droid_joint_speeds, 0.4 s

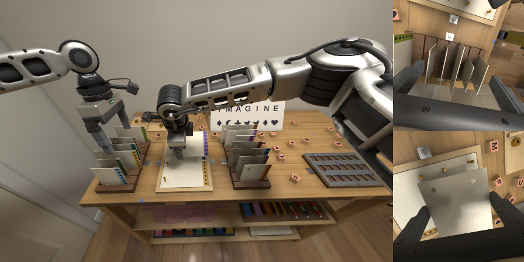R joints 103 6 -106 94 -98 74 1, 457 41 93, 33 0 -94, 94 -1 33, 99. L joints 102 51 -94 101 106 -96 -38, 424 222 162, -11 -6 -99, -99 -1 11, 110. Torso joints 409. Base. Head -2 40. Camera 125 -3 431, 76 -3 -65, -3 -100 0

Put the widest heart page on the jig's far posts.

[-0.35, -0.32, 0.15, -1.17, 0.61, 0.24, -0.97, 0.15, 0.03, 0.20, -0.01, 0.30, -0.26, 0.06, 0.02, 0.00, 0.000, 0.000, 0.000, 0.000, 0.00, 0.00]
